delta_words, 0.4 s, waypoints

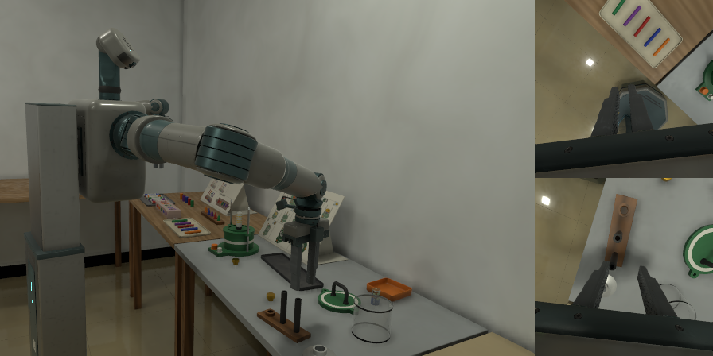R 114 446 1054, -1 100 1, 73 0 68, 50. L -474 271 1871, 0 100 0, 98 0 -19, 16. Base. Camera 1348, 1 16 99, 100 -4 0

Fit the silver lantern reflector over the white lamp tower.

R right 38 down 73 near 114 tipaway 0 L right 0 B500500500
